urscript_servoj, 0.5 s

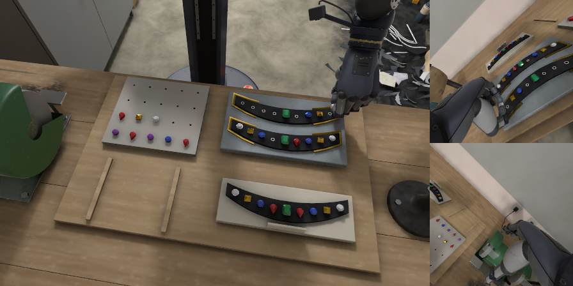R joints 121 65 -75 112 -89 100 -133, 451 -292 343, 0 0 -100, 100 0 0, 96, tips 15 -12 123, 21 106 124, 4 106 125, -13 107 122, -28 104 102. L joints 81 80 -87 128 58 -58 47, 473 296 53, 3 0 -100, -98 18 -3, 2, tips 17 -34 106, 18 -58 108, 7 -44 67, -10 -42 60, -21 -40 54. Torso joints 575. Camera 863 32 585, -50 0 -87, 0 100 0
servoj([2.1126, 1.1360, -1.3049, 1.9575, -1.5466, 1.7463, -2.3234]) # right
rq_move(0) # right
set_thumb([0.015, -0.012, 0.123]) # right
set_index([0.021, 0.106, 0.124]) # right
set_middle([0.004, 0.106, 0.125]) # right
set_ring([-0.013, 0.107, 0.122]) # right
set_little([-0.028, 0.104, 0.102]) # right
servoj([1.4209, 1.3973, -1.5177, 2.2341, 1.0198, -1.0048, 0.8129]) # left
rq_move(249) # left
set_thumb([0.017, -0.034, 0.106]) # left
set_index([0.018, -0.058, 0.108]) # left
set_middle([0.007, -0.044, 0.067]) # left
set_ring([-0.010, -0.042, 0.060]) # left
set_little([-0.021, -0.040, 0.054]) # left
set_torso([0.575])

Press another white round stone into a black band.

servoj([1.3848, 1.3964, -1.5334, 2.2320, 0.9646, -0.9629, 0.8425]) # left
rq_move(255) # left
set_thumb([0.018, -0.036, 0.105]) # left
set_index([0.018, -0.055, 0.106]) # left
set_middle([0.006, -0.044, 0.067]) # left
set_ring([-0.010, -0.041, 0.059]) # left
